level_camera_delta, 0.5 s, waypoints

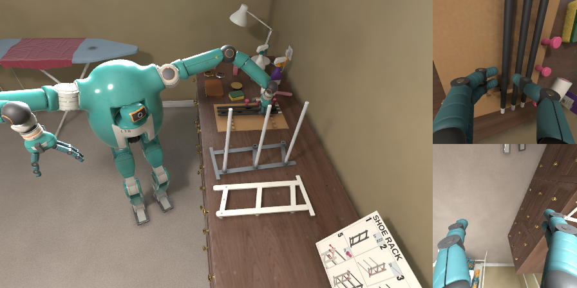R -534 754 597, 17 98 -3, 89 -14 44, 126, tips 0 -75 146, 12 74 147, -12 74 147. L 326 1031 1304, -5 94 35, -11 -35 93, 24, tips 0 21 145, 12 -20 147, -12 -20 147. Base. Camera 1105, 3 72 69, 100 -4 0

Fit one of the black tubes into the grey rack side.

R500500500i500500500m500500500 L501544518499501499501t500500500i500500500m500500500 B500500500
